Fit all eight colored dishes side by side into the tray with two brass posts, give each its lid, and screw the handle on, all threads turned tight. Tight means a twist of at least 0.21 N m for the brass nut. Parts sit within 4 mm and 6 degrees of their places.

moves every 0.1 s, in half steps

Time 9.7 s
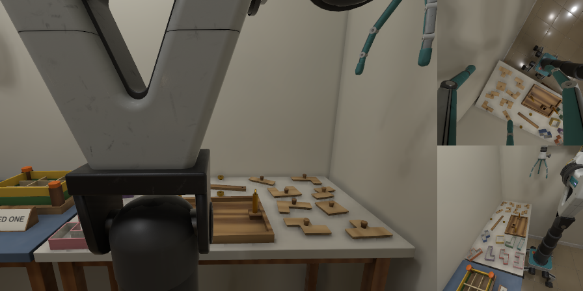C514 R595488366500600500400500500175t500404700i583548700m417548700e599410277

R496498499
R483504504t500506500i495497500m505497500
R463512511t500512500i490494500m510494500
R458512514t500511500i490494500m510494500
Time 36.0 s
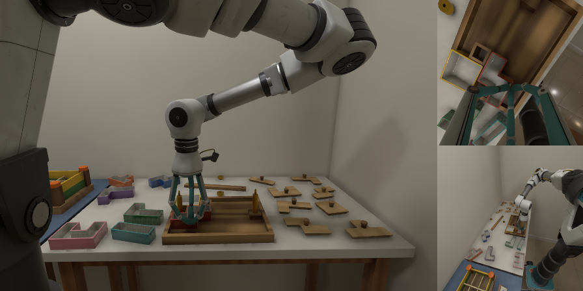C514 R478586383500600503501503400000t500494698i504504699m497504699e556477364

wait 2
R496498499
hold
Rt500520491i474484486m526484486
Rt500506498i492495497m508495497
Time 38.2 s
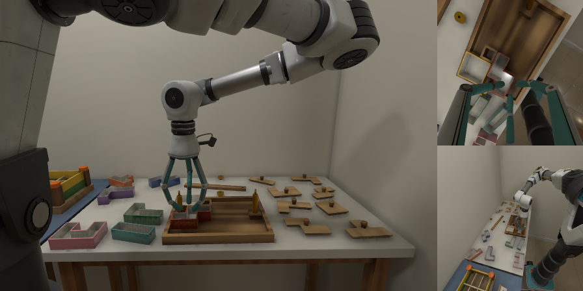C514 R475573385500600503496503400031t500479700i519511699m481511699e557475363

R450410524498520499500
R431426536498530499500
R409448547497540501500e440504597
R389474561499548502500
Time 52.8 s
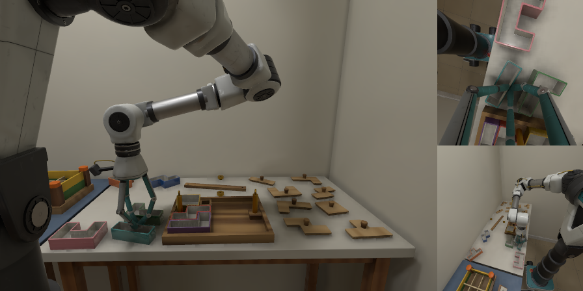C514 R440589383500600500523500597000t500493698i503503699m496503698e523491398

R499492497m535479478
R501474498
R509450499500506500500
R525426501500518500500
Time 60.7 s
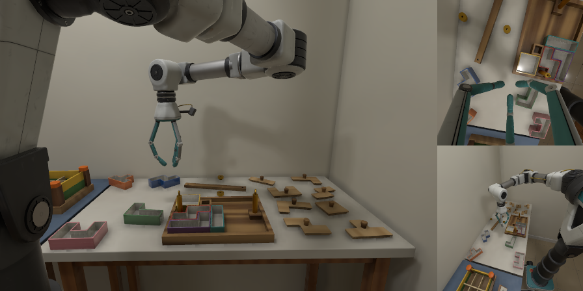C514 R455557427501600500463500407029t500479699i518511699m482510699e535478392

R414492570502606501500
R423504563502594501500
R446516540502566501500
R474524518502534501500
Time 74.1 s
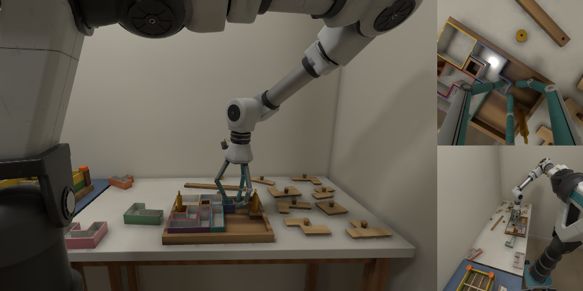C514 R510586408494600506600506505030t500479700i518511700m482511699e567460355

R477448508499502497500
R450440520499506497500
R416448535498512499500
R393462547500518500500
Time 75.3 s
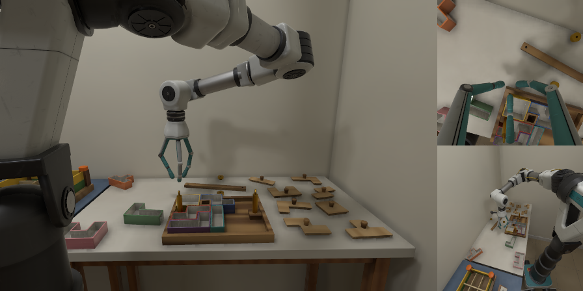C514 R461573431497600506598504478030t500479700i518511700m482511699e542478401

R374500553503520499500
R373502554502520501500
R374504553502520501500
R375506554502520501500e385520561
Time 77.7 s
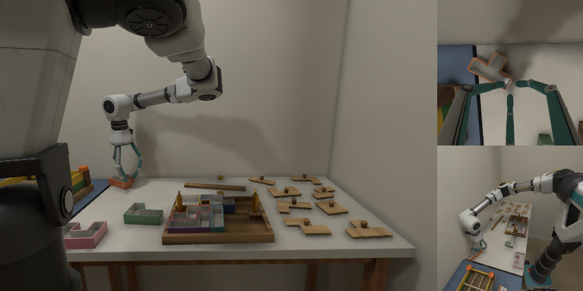C514 R404583457500600507586504449027t500480700i517510700m482510699e488492427

R498530499t500506500i495497500m504498500
R498524499t500506500i495497500m504498500
R498514499t500506500i495497500m504498500
Rt500506500i495497500m504497500
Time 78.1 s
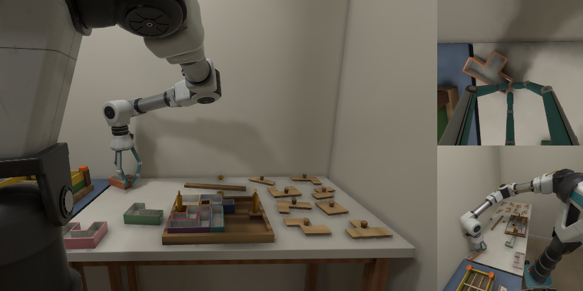C514 R404588457500600507586504449012t500489700i510506700m488507699e487494426

Rt500501500i495497500m504497500
Ri495497500m504498500
Ri495496499m504498500
R499498497i495497499m504498500
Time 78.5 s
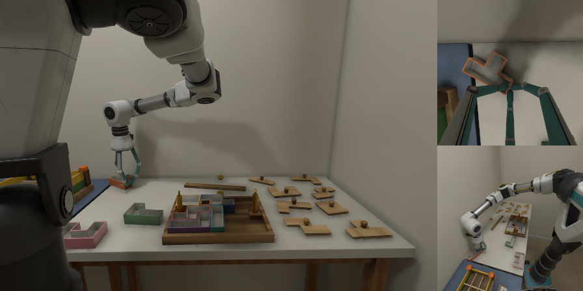C514 R404589457500600507586504449004t500489700i505504700m493504699e487494426

Rm504497500
Rt500502499i499499499m501499499
Rt500513495i485491493m514492493
Rt500525490i471483484m528484485
Rt500532485i462477476m537479477
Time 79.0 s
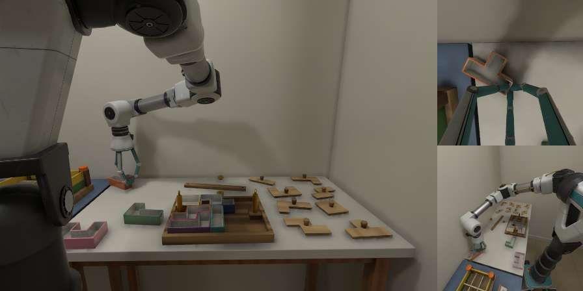C514 R404589457500600507586504449000t500492699i503503699m495503699e487494426

R499494497
R503476495500498500500
R511456493500494500500
R543440481500476500500i463477476
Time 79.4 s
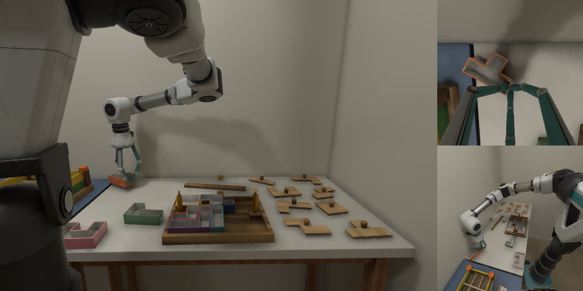C514 R406584457500600507587503451000t500493698i503503699m496503698e488493426

R579438466500456500500
R609440454499442497500
R618446450499436497500
R620450446498434496500
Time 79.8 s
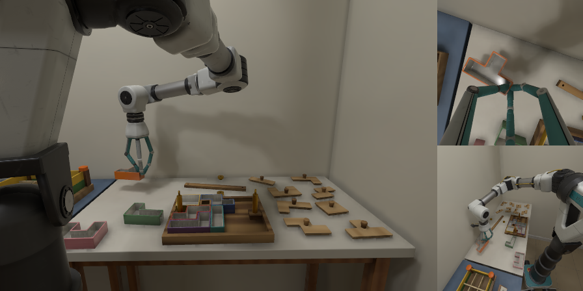C514 R425574449499600507599503484000t500493698i503503699m496503698e507486423

R622456447497432498500t500529486
R624458448497430498500
R625460446497430498500
R625462446499430497500
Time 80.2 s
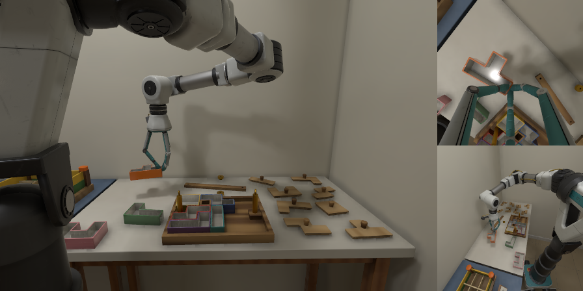C514 R447567440497600505596501527000t500493698i503503699m496503698e530479412

R625462446499430497500
R625464446498430499500
R625466446498428499500
R627470446498428499500
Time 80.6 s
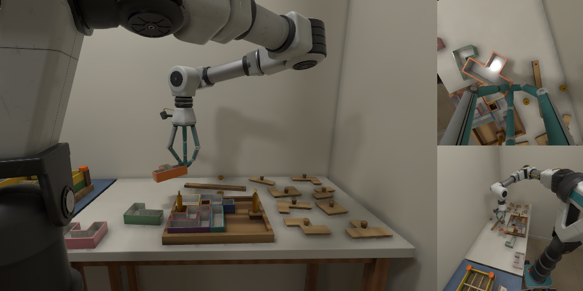C514 R468562432496600504579501562000t500493698i503503699m496503698e549472393

R627478446500428500500
R627494446500428500500
R625514446500428500500
R622530447500430500500e544468378
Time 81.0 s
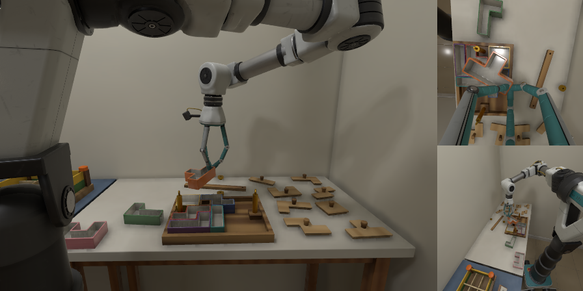C514 R491561422495600502544500590000t500493698i503503699m496503698e563465369

R617540451500434500500e531472389
R606546454500440500500e522480404
R593550458500446500500e514482427
R562546471500464500500e507488460
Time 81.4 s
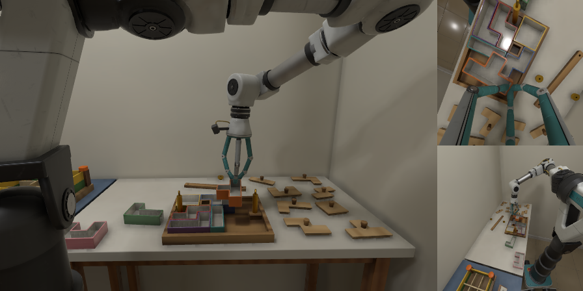C514 R511570414494600500507500600000t500493698i503503699m496503698e567461351

R531538485500480500500
R510524494
hold
hold
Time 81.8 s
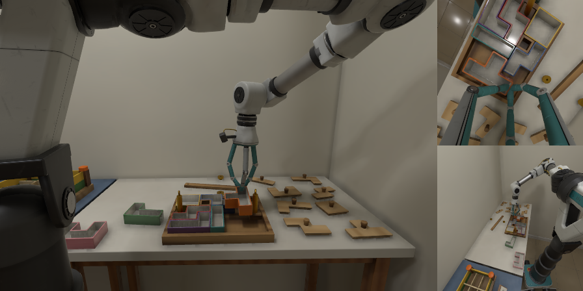C514 R516575412494600500499500600000t500493698i503503699m496503698e568460350

R497496498
hold
hold
hold
hold
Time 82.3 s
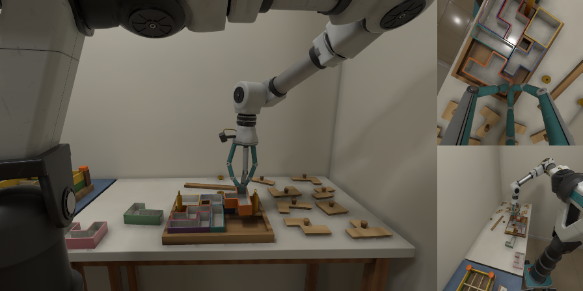C514 R516575412494600500499500600000t500493698i503503699m496503698e568460350

hold
R497496498
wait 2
R498498499497498501500
R498500499495498504500
R498502499493498505500
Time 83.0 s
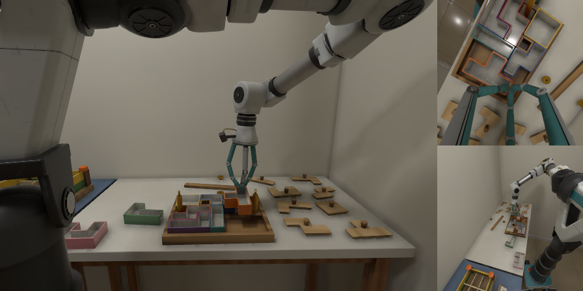C514 R515575412493600499498501600000t500493698i503503699m496503698e567460351

R498504499493498505500
R498504499494498503500
R498502499496500502500
R498502499
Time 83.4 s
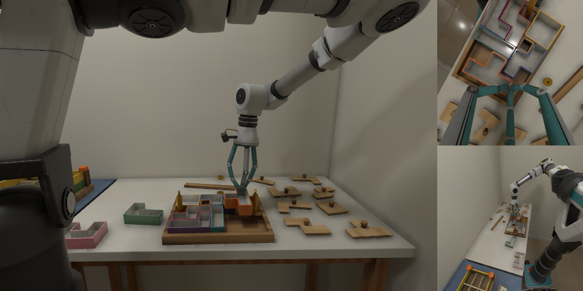C514 R515577412490599495497505600000t500493698i503503699m496503698e567461352

R498504496
R498508496
R498510496
R497510498
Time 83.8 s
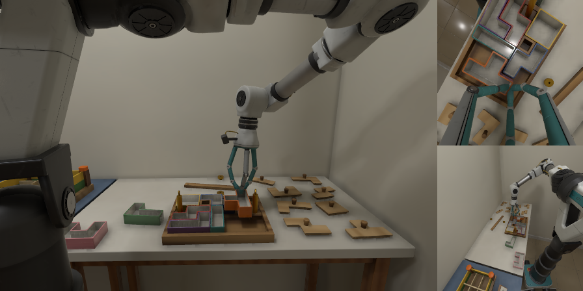C514 R515578412490599495497505600000t500493698i503503699m496503698e567461353

R497510498
R497510498
R497512498
R497512498
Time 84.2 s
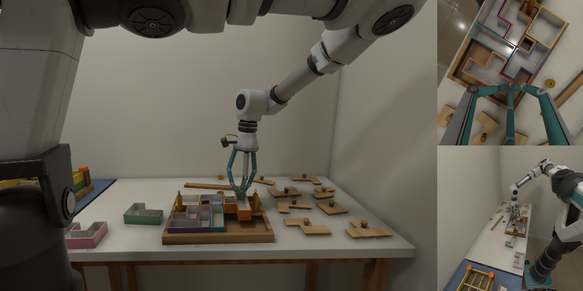C514 R515580412490599495497505600000t500493698i503503699m496503698e567461355

R498510499
R499510497
R499510497
R498510499
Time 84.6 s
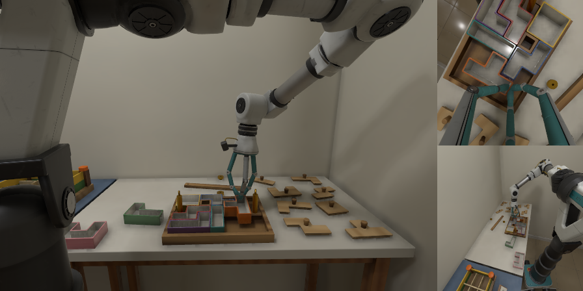C514 R515583412490599495497505600000t500493698i503503699m496503698e566462356

R497510501
R498510499
R498510499
R499510497
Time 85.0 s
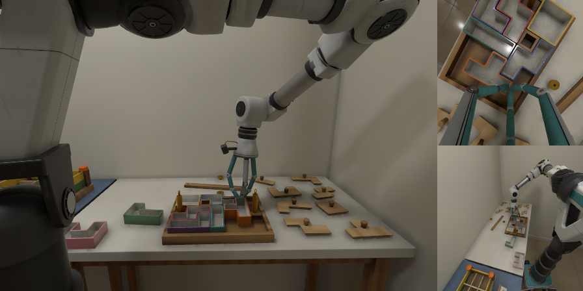C514 R515586413490599495497505600000t500493698i503503699m496503698e566463358

hold
hold
R498496496
hold
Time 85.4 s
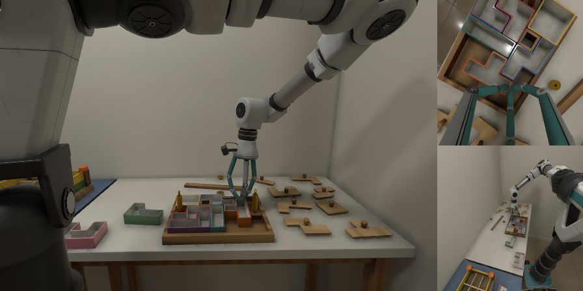C514 R515587413490599495497505600000t500493698i503503699m496503698e566463358

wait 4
Rt500518492i477486487m522486488
Rt500503499i496497499m504498499
Rt500499500i501500500m499500500
R498498499t500499500i501501500m499501500
Rt500499499i501501499m499501499
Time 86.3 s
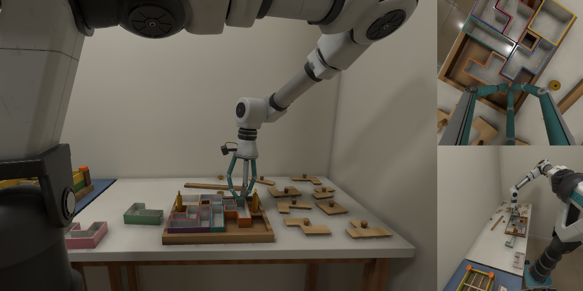C514 R515586413490599495497505600003t500490699i505504700m494504699e566463358

Rt500499499i501501499m499501499
Rt500493500i508504500m493503500
Rt500488501i513506500m489506501
Rt500491501
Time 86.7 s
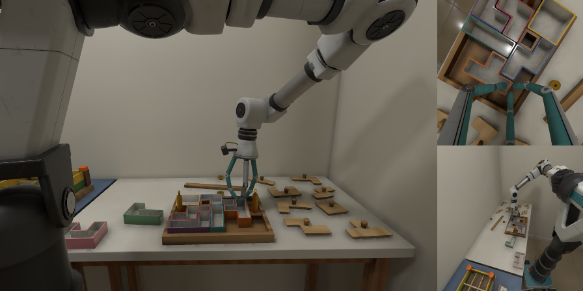C514 R515587413490599495497505600014t500484698i510507699m489507699e566463358

Rt500497501m495503501
R498490496
R498472496m499500500
R487450495
